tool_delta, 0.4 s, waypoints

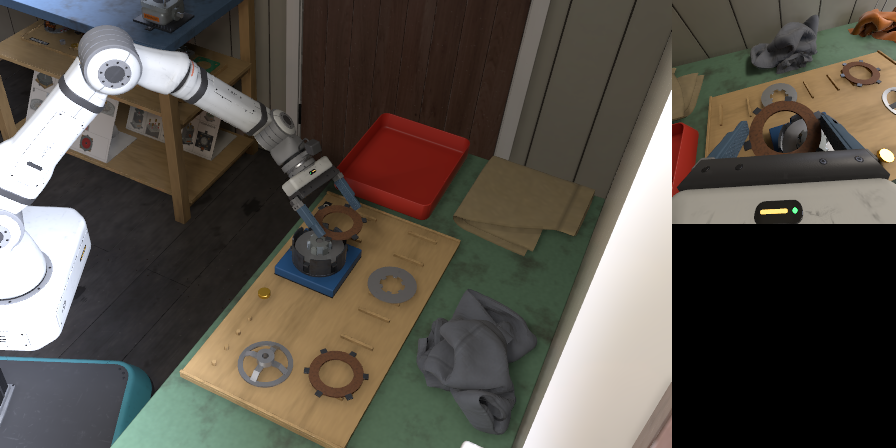R 55 1058 1155, 61 59 -52, -66 1 -75, 103. Base. Camera 1188, 3 68 73, 100 -5 0

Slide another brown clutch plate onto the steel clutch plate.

R468540485490500506496
